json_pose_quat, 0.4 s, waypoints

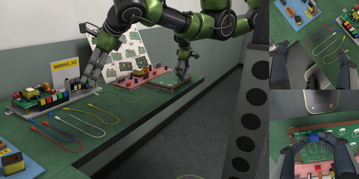R 284 -174 49, 0 6 -100, 2 100 6, 16, tips 0 -16 143, 12 17 145, -12 16 145. L 280 489 214, 30 40 -87, 73 -68 -6, 126, tips 0 75 145, 12 -74 147, -12 -74 147. Base. Camera -206 908 418, 56 -74 -37, -80 -60 1
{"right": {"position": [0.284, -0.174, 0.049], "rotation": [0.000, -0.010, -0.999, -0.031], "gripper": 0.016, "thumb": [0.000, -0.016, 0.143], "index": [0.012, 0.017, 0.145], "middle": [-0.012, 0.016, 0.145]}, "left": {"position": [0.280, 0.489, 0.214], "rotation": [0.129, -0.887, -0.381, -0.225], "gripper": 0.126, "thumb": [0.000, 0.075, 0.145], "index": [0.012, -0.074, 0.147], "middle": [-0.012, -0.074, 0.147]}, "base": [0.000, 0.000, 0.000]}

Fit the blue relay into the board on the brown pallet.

{"right": {"position": [0.283, -0.174, 0.033], "rotation": [0.003, -0.011, -0.999, -0.039], "gripper": 0.001, "thumb": [0.000, 0.005, 0.133], "index": [0.012, -0.002, 0.138], "middle": [-0.012, -0.001, 0.138]}, "left": {"position": [0.281, 0.489, 0.214]}}
